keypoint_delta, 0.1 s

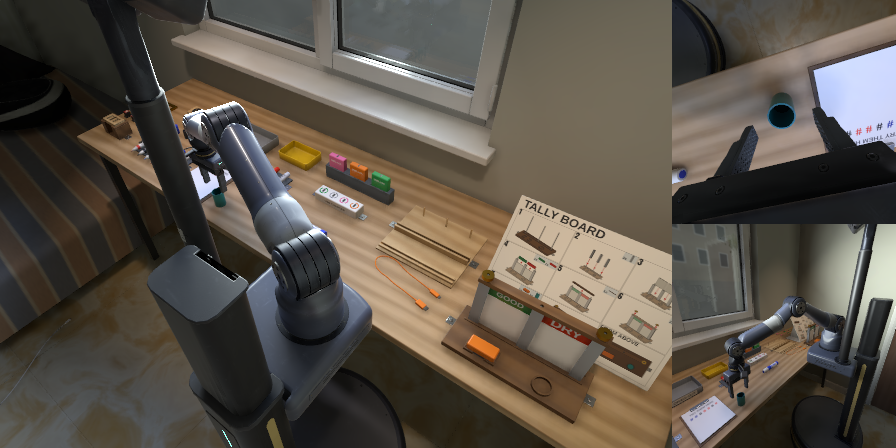R -423 927 1123, 0 100 0, -79 0 62, 70. Base. Camera 1792, -3 71 71, 100 4 0

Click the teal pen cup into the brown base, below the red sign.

R501520498489500509512500491 B500500500
